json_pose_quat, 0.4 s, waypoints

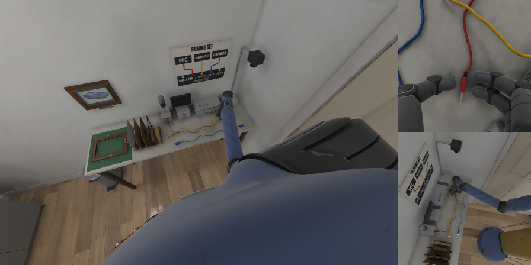R 670 -581 12, 0 0 -100, 99 13 0, 28, tips 0 -26 158, 15 24 160, -15 24 160. Base. Camera 117 -41 931, 48 -26 -84, -48 -87 0
{"arm": {"position": [0.670, -0.581, 0.012], "rotation": [0.001, 0.661, 0.750, -0.001], "gripper": 0.028, "thumb": [0.000, -0.026, 0.158], "index": [0.015, 0.024, 0.160], "middle": [-0.015, 0.024, 0.160]}, "base": [0.000, 0.000, 0.000]}

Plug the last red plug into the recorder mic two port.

{"arm": {"position": [0.671, -0.580, 0.001], "rotation": [0.002, 0.661, 0.751, -0.001], "index": [0.015, 0.025, 0.160]}}
